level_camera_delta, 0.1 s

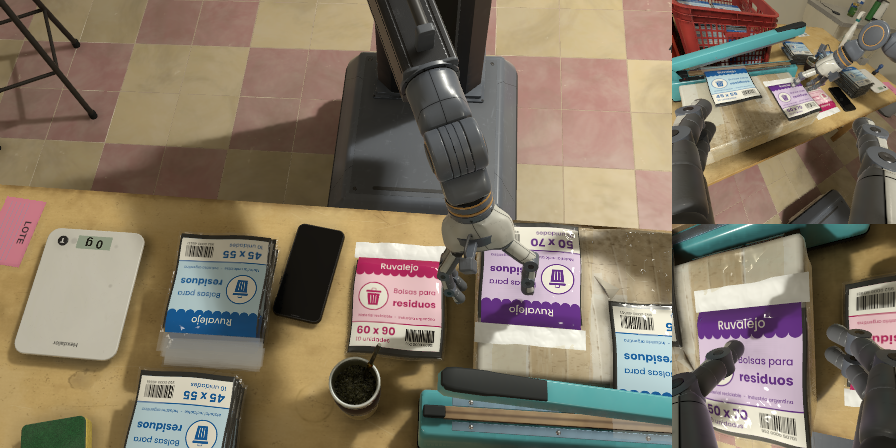R 132 988 400, 23 90 -37, -95 29 11, 77, tips 0 -47 145, 12 47 147, -12 47 147. L 429 790 590, -62 43 -65, -77 -21 60, 126, tips 0 75 145, 12 -74 147, -12 -74 147. Camera 1900, -8 89 46, 100 9 0

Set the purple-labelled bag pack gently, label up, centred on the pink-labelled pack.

R502498522502499495495t500502500i500496500m500496500 L500500500500500500500
